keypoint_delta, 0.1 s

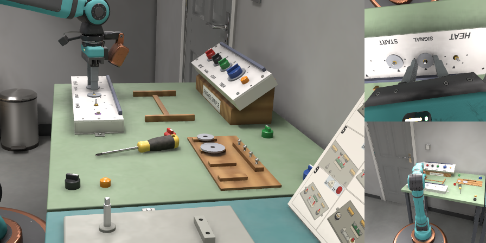R -258 395 1541, 0 100 -1, -36 0 93, 41. Base. Camera 448, 1 31 95, 100 -4 0

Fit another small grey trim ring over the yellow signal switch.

R500503500496501510503501492 B500500500
